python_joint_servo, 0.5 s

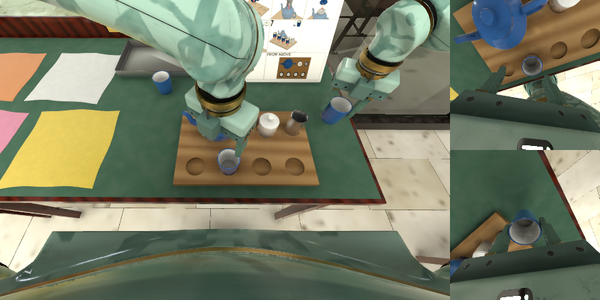R joints 115 60 -110 111 -116 97 -135, 472 -305 912, -1 -1 -100, -42 -91 1, 57. L joints 123 12 -103 120 130 -87 94, 347 6 955, 1 0 -100, -57 -82 -1, 76. Torso joints 256. Base. Head 0 63. Camera 164 -1 1270, 45 0 -89, 0 -100 0
right.servo_j([2.009, 1.052, -1.919, 1.937, -2.021, 1.693, -2.359])
right.gripper.move(0.057)
left.servo_j([2.146, 0.217, -1.801, 2.103, 2.261, -1.512, 1.640])
left.gripper.move(0.076)
torso.move(0.256)
base.move(0.000, 0.000, 0.000)
head.move(-0.001, 1.099)

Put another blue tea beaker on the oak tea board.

right.servo_j([2.067, 1.153, -1.910, 2.145, -2.038, 1.756, -2.293])
right.gripper.move(0.053)
left.servo_j([2.174, 0.463, -1.800, 2.032, 2.382, -1.660, 1.436])
torso.move(0.257)
